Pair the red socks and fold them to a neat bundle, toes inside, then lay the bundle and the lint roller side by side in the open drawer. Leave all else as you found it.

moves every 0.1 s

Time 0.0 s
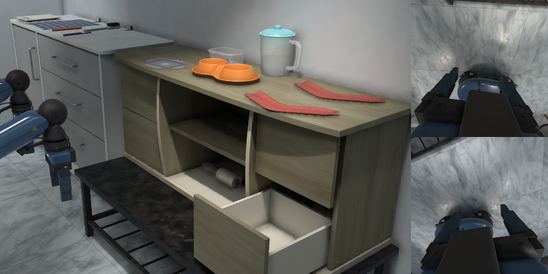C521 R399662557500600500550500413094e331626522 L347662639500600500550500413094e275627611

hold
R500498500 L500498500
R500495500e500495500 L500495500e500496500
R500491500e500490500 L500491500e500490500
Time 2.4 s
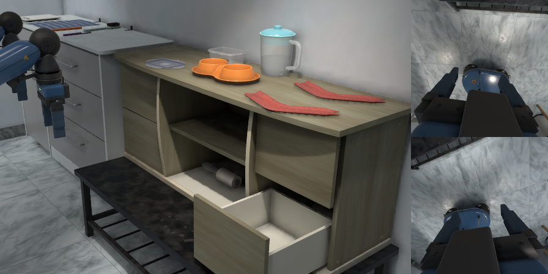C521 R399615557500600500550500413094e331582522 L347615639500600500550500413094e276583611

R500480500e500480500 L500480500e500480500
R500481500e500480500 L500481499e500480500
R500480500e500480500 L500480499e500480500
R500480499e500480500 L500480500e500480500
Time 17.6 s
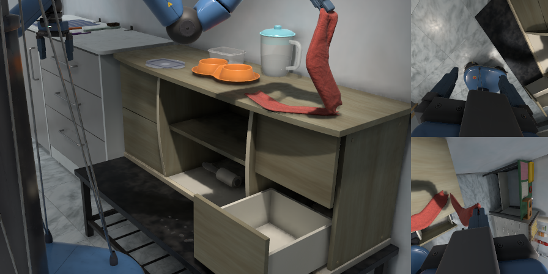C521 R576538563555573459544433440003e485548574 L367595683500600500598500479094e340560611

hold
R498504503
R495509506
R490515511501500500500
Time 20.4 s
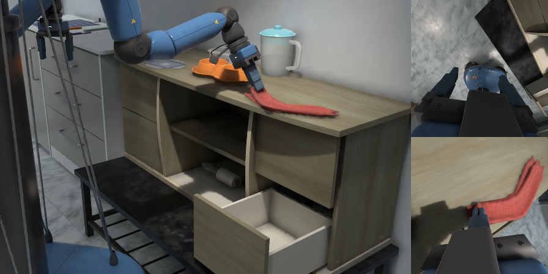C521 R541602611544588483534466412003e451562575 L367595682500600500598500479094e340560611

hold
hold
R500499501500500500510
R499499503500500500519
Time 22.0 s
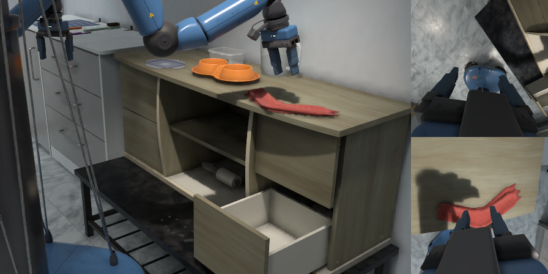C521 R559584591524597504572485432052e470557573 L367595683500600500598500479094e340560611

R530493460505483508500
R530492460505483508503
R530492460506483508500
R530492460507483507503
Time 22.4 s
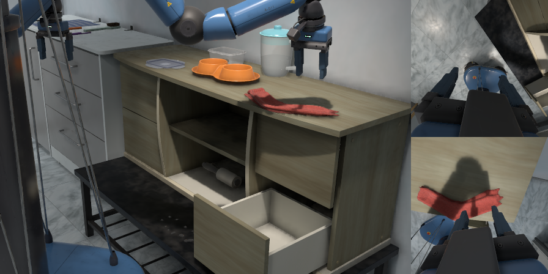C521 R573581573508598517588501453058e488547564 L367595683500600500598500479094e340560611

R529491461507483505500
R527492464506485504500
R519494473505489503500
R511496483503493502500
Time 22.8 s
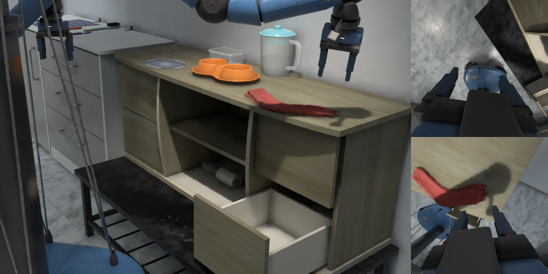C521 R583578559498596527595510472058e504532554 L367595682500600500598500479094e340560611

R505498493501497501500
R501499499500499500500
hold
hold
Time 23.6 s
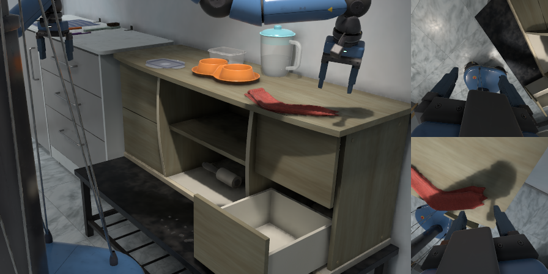C521 R585589563496597524596511473066e507529556 L367595682500600500598500479094e340560611

R503544520495500501500
R503539517496501500500
R502528511
R500518504499500500500
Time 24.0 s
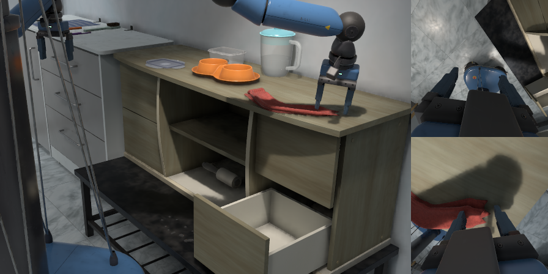C521 R585605570495598519595510472066e512523561 L367595683500600500598500479094e340560611

R500509501
R500504501
hold
hold
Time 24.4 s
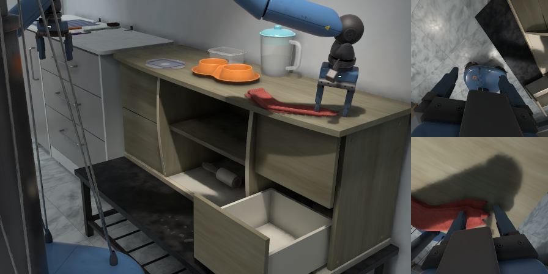C521 R585606570496598519595510472065e515518561 L366595682500600500598500479094e340560611

R499504501
hold
hold
R499504501501500501460
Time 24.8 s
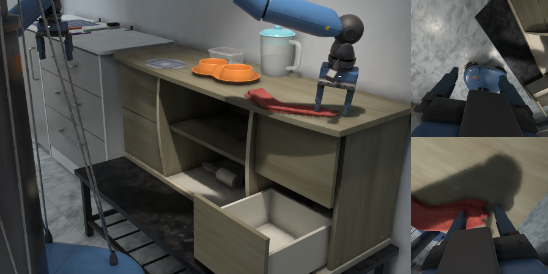C521 R585606570496598518595509472064e514518561 L366595682500600500598500479094e340560611

R499503501501500501460
R499504501501500501460
hold
R496504501501499501460
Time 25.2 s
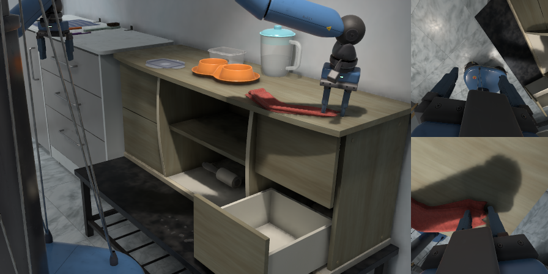C521 R587606569497598519595509472032e515517561 L367595682500600500598500479094e340560611

R494503501501499501461
hold
hold
hold
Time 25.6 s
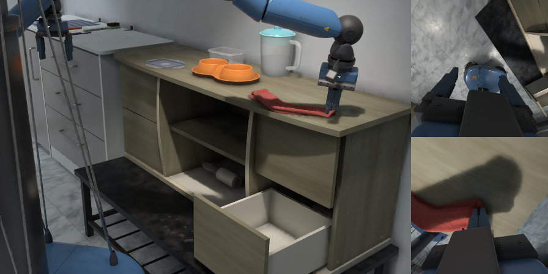C521 R585606570496598519596509473005e514519561 L366595683500600500598500479094e340560611

R500503500
hold
hold
hold
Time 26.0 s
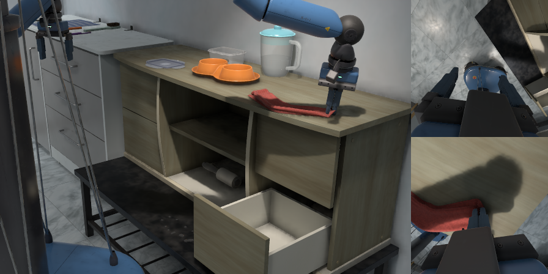C521 R585606570496598519596510473005e514519561 L367595683500600500598500479094e340560611

R499499500497500500500
R497494500493500499500
R494488500491500497500
R491483501488500496500
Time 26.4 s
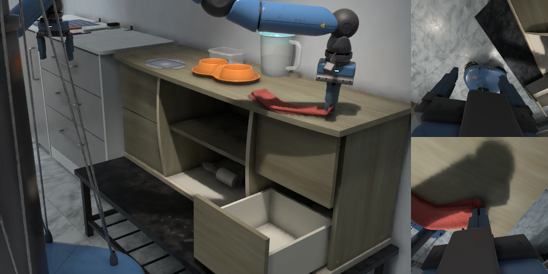C521 R584603570499600509596504472005e507529563 L367595682500600500598500479094e340560611

R488480502487500494500
R483482504491500492500
R478487506495500490500
R477493507496500488500
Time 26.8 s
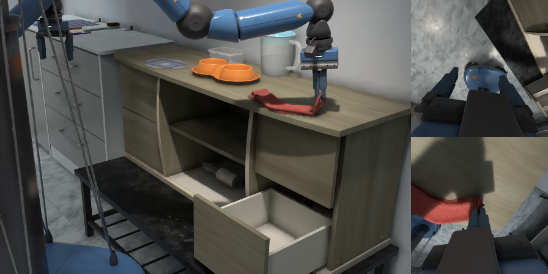C521 R576596572512599496595487472005e492544567 L367595683500600500598500479094e340560611

R477499508496500488500
R477507507496500488500
R478512506497500488500
R480513506498500491500
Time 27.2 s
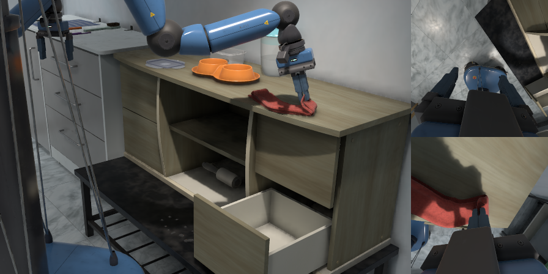C521 R567599575530595491591469474005e473556569 L367595683500600500598500479094e340560611

R483511506498500495500
R488507504499500497500
R494503502
R497502500
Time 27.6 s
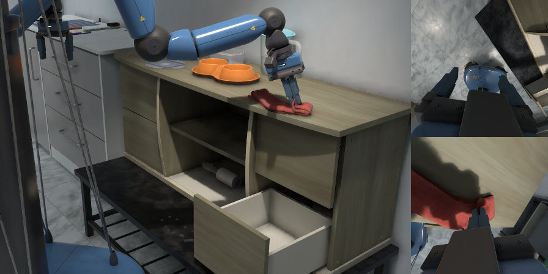C521 R562602577533594490590465474005e465559569 L367595683500600500598500479094e340560611

R499500500
hold
hold
R499499500500500500510
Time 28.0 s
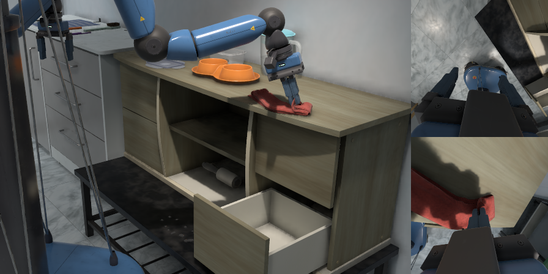C521 R562602577533594490590465474005e465559569 L367595683500600500598500479094e340560611

R498499501500500500518
R494497502
R489494503500501501525
R487488504501500503500
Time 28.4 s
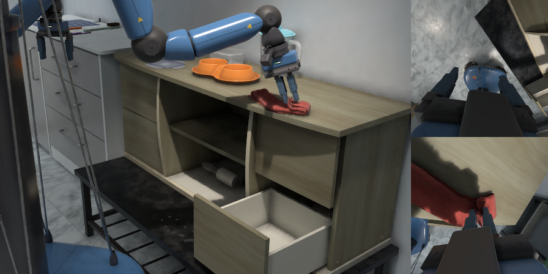C521 R559600578532594490590467473025e463560569 L367595682500600500598500479094e340560611

R486480506502501504519
R485471510504506505500
R483467517507512505503
R476474527511521501500
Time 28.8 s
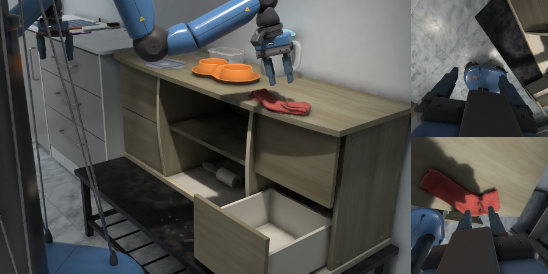C521 R552587584526597495588475459040e464559570 L367595682500600500598500479094e340560611

R470483536513529497503
R467487540514533496500
R466487541515534496503
R467488539515533497500
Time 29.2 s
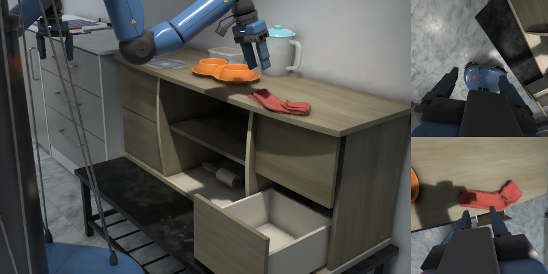C521 R537581601531595502555483418046e455562571 L367595683500600500598500479094e340560611

R471489535514529497500
R479492527511522498500
R487495517508514499500
R494497508504507500500
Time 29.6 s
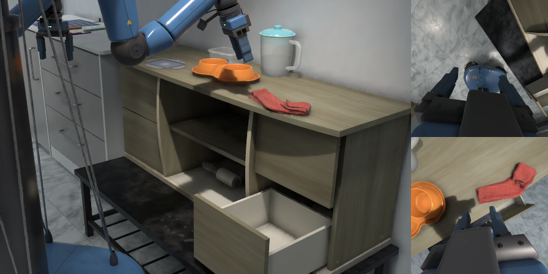C521 R529578611535594506529495404046e449563572 L367595683500600500598500479094e340560611

hold
R500500500
hold
R500501500
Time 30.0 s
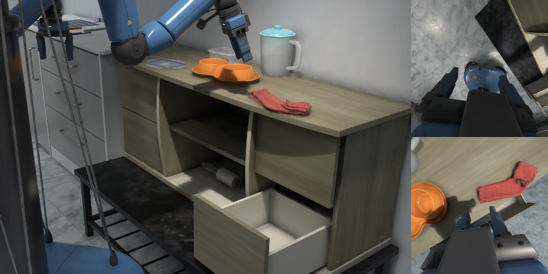C521 R529578612534594506528495404046e449563572 L367595683500600500598500479094e340560611

R503507500499500502500
R507515500497500505503
R512525501495500509500
R515534502493500513504
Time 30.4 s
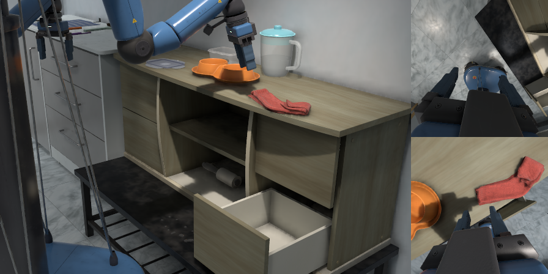C521 R532587612525597500529493405047e453562574 L367595682500600500598500479094e340560611

R516537502492500514500
R516537501492501513500
R513531501493501511500
R509524500496500508500
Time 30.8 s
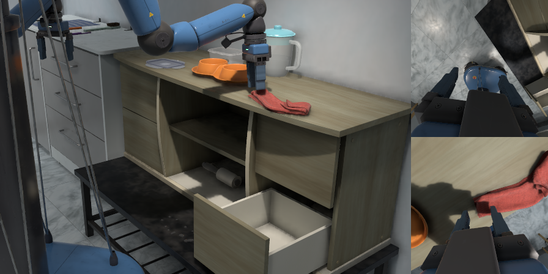C521 R539602613506599489530488405050e466557580 L367595683500600500598500479094e340560611

R504517500498500503500
R501511500
R500507500500500500500
R500504499
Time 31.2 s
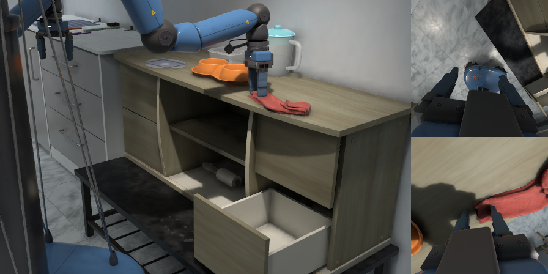C521 R540606613504599488530487405050e468556581 L367595682500600500598500479094e340560611

hold
hold
R500503500500500500460
R500503500499500500460
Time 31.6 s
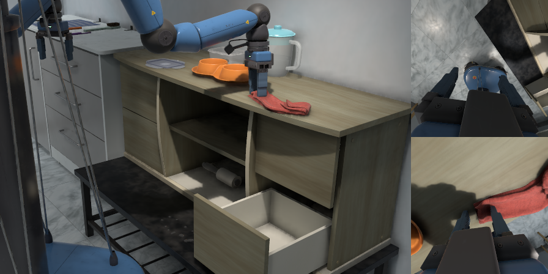C521 R540606613504599489530488405050e468556581 L367595682500600500598500479094e340560611

R500503499499500500460
hold
R500503499499500500460
R500502498499500500471
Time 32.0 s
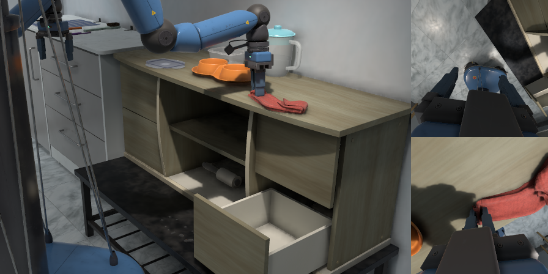C521 R540606613504599488530487405009e468556581 L367595683500600500598500479094e340560611

R499502499500500500500
hold
hold
hold
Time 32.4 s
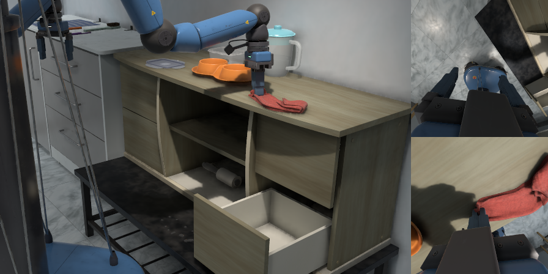C521 R540606612504599488530487405004e468556581 L367595682500600500598500479094e340560611

hold
R501495498503498499500
R503487495506496498500
R505478491509495496500
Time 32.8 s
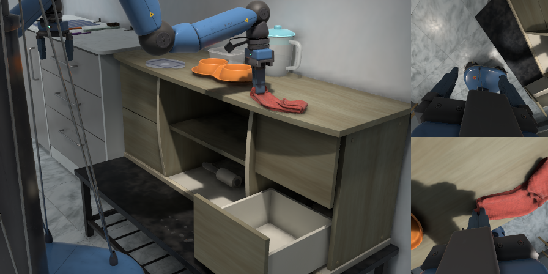C521 R541603611507600494533492406004e466557579 L367595683500600500598500479094e340560611

R508472488511493495500
R510474484512488497500
R513478481511483499500
R515483479510479500500
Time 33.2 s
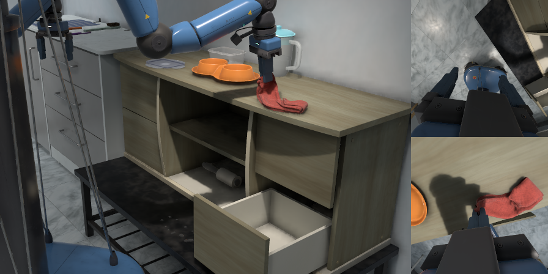C521 R545592604510599513552506415004e466558574 L367595682500600500598500479094e340560611

R516487477510477501500
R516492476510477501500
R515497475508477501500
R514505474503477503500
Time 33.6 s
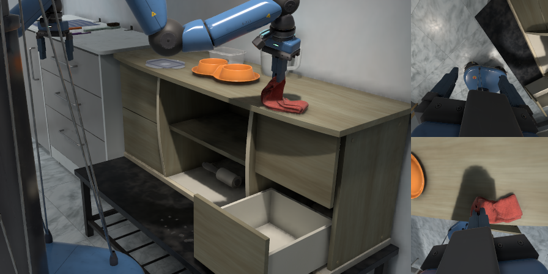C521 R552590593500596528578517440004e474555568 L367595682500600500598500479094e340560611

R513511474497477506500
R513515475495477507500
R514517477496479508500
R513516481495484510500
